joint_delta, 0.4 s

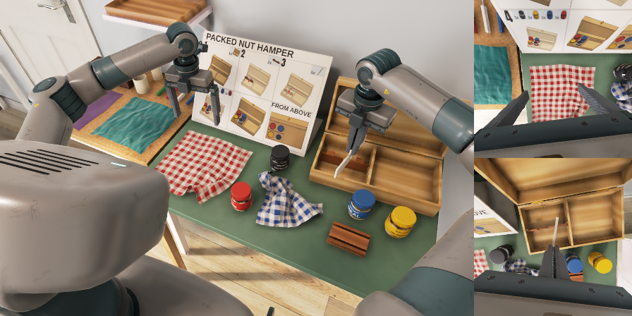R joints 91 39 -85 90 -92 95 -106, 677 -244 930, 5 -2 -100, -39 -92 -1, 4. L joints 85 36 -75 85 85 -101 49, 683 235 927, 0 0 -100, 0 -100 0, 128. Torso joints 631. Base. Camera 28 -169 1569, 61 26 -75, 33 -94 -5

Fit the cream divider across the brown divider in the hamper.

R497452495396483480271496 B500500500
